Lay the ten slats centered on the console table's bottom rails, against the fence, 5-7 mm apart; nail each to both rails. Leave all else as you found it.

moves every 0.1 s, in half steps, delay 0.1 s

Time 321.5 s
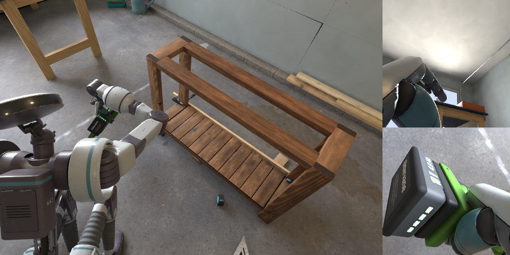C553 R378793482563574475427567515000t519568647i530577653m507578654e461746442 L273805465511500599534594496035t521480653i522404655m509445593e223763338

R524514500504580524500e581542436
R528522497503580526500e590546423
R529522493505580527500e593546413
R531522493510578525500e596544403
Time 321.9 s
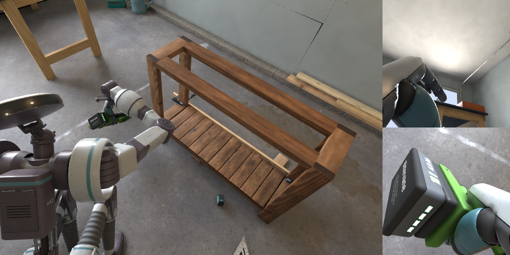C553 R381799480530575441442563552000t519568647i529577653m507577654e471754432 L273805465511501599534594496035t521480653i522404655m509445593e223763338

R531520491514576525500e597540395
R531520489516574522500e594536389
R530520485518572518500e586532388
R530522483522570516500e578530383
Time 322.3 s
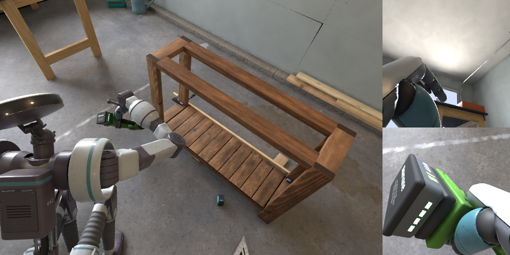C553 R385808478482574436471558576000t519568647i529577653m507576654e487763414 L273805465511501599534594496035t521480653i522404655m509445593e223763338

R528522481523566512500e568526386
R526520479523562508500e555522393
R524518480522558504500e538526399
R524518480518554500500e514538405
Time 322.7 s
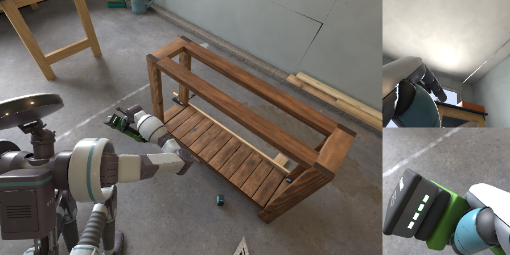C553 R390816475446573459507553585000t519568647i529577653m507576654e499770391 L273805465511501599534594496035t521480653i522404655m509445593e223763338

R522520480515548493500e498538421
R520522482511542489500e492532439
R518520484509536489500e491526453
R511508489507520489500e493516473
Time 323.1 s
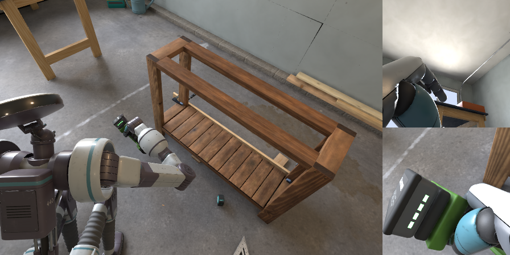C553 R393823473433572482533550580000t519568647i529577653m506576654e499778374 L273805465511501599534594496035t521480653i522404655m509445593e223763338

Re496504496
R500482498507498487500m500491496e499498506
R500482498507498487500e503496508
Re501498508
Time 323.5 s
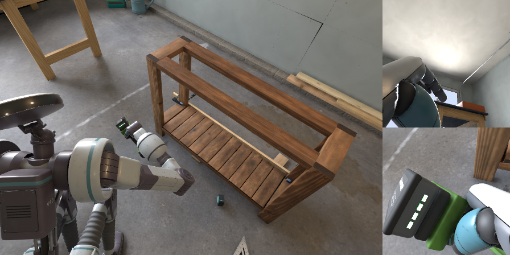C553 R395827472431572492544550574000t519567647i529577653m506576654e498780369 L273805465511500599534594496035t521480653i522404655m509445593e223763338

Re499498508
R504482500508500483500e501498508
R504482500510500481500e499500508
R504482500508500481500e501500508
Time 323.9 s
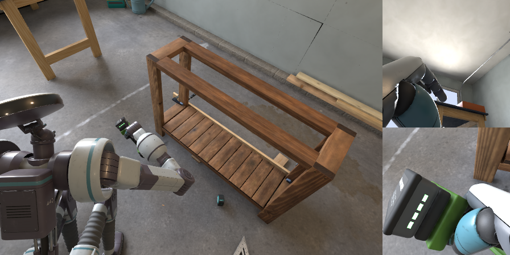C553 R395827472432573492544549575000t519567647i529577653m506576654e499780370 L273805465511500599534594496035t521480653i522404655m509445593e223763338

R510486501506506484500e498502502
R519490506505518486500e493510491
R525494509505528488500e487516485
R525498511505530486500e483518486
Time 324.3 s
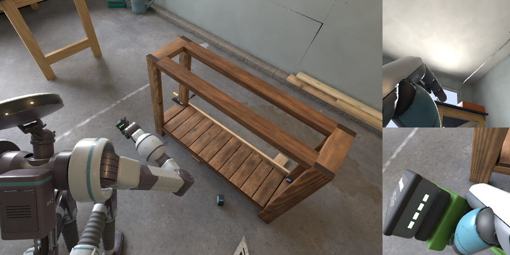C553 R396828473434575498550546573000t519567647i529577653m506576654e498781368 L273805465511500599534594496035t521480653i522404655m509445593e223763338

R518504506503522486500e483518490
R510508503503512486500e488512497
R490508499504504482500e481514506
R464504496504500476500e464522522
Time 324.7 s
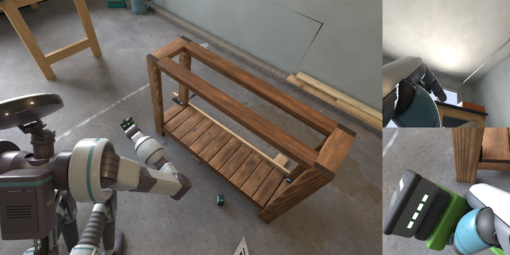C553 R400832475434575509562546564000t519567647i529577653m506576654e495784364 L273805465511500599534594496035t521480653i522404655m509445593e223763338

R440504496503498468500e440534536
R424514496504498462500e419540546
R414524499504496460500e402542552
R407536501502496458500e396538556
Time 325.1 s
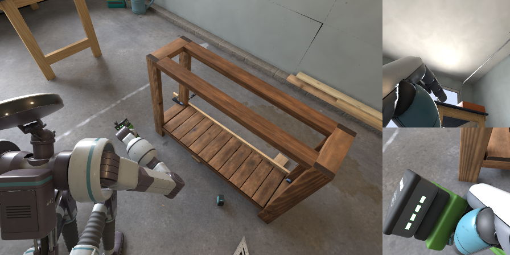C553 R389838475444582510567537564000t519567647i529577653m506575654e483791369 L273805465511500599534594496035t521480653i522404655m509445593e223763338

R409546507502496458500e392532557
R412556511502496460500e390526555
R418562514502496460500e390518553
R424568516502496462500t505514493e392510551
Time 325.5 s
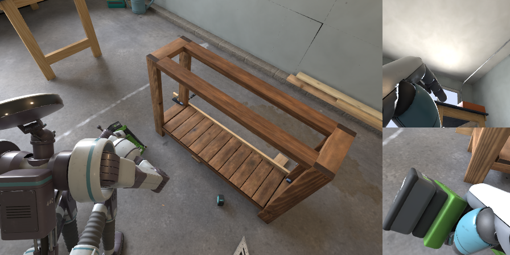C553 R372851477466593511573519565000t520567648i529577653m506574654e460798379 L273805465511500599534594496035t521480653i522404655m509445593e223763338

R434572521502496464500e397504548
R443574524502496464500e397498544
R455568528501496466500e403492541
R465556527503494470500e414488536
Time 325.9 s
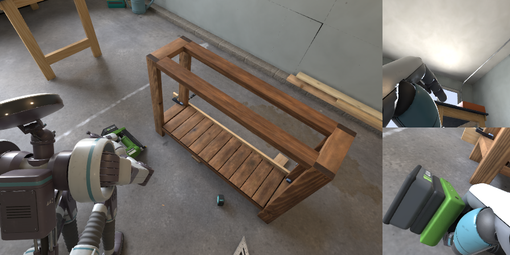C553 R359870481489599511575501566000t521565648i529577653m506572653e437800389 L273805465511500599534594496035t521480653i522404655m509445593e223763338

R473540527503494474500e426484533
R477526526500494476500e435482532
R483514524500494478500e447482527
R490506519500494482500e464484518
